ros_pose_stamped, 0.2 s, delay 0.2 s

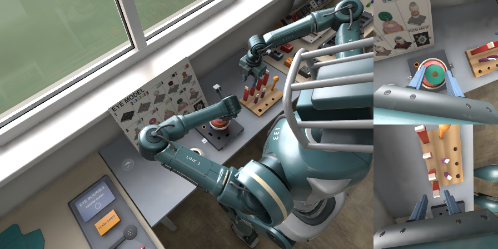R 427 -211 150, -1 1 -100, -100 -2 1, 41. L 395 5 150, 43 -23 -87, -48 -88 0, 46. Base. Camera 15 417 970, 45 -27 -85, -63 -77 -9
right_pose: {position: {x: 0.4270, y: -0.2111, z: 0.1504}, orientation: {x: -0.713, y: 0.701, z: 0.006, w: 0.000}}
right_gripper: {position: 0.0408}
left_pose: {position: {x: 0.3946, y: 0.0049, z: 0.1503}, orientation: {x: 0.938, y: -0.239, z: 0.243, w: 0.060}}
left_gripper: {position: 0.0464}
base: {forward: 0.0000, left: 0.0000, turn_left: 0.000}

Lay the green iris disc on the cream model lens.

left_pose: {position: {x: 0.3963, y: 0.0065, z: 0.1441}, orientation: {x: 0.938, y: -0.240, z: 0.243, w: 0.060}}
left_gripper: {position: 0.0355}
base: {forward: 0.0000, left: 0.0001, turn_left: 0.000}
